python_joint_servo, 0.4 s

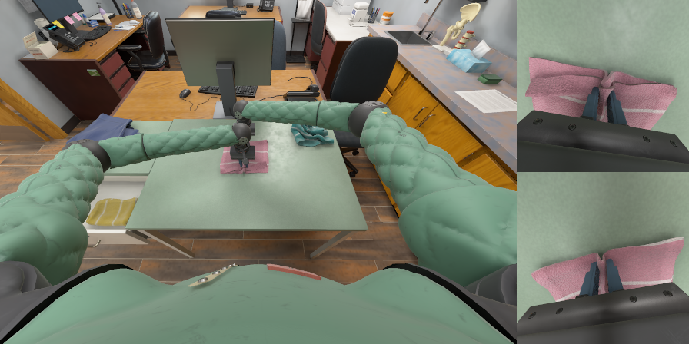R joints 74 16 -96 79 76 -76 -114, 823 72 820, 0 0 -100, -1 -100 0, 15. L joints 62 36 -87 109 63 -84 72, 666 72 820, 1 0 -100, 1 100 0, 16. Torso joints 762. Base. Head 0 54. Camera 138 2 1511, 57 0 -82, 0 -100 0
right.servo_j([1.287, 0.277, -1.680, 1.377, 1.320, -1.332, -1.990])
right.gripper.move(0.015)
left.servo_j([1.080, 0.635, -1.512, 1.894, 1.104, -1.471, 1.263])
left.gripper.move(0.016)
torso.move(0.762)
base.move(0.000, 0.000, 0.000)
head.move(-0.002, 0.949)

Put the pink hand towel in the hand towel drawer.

right.servo_j([1.306, 0.288, -1.665, 1.404, 1.333, -1.358, -1.983])
right.gripper.move(0.009)
left.servo_j([1.098, 0.642, -1.494, 1.922, 1.127, -1.500, 1.273])
left.gripper.move(0.011)
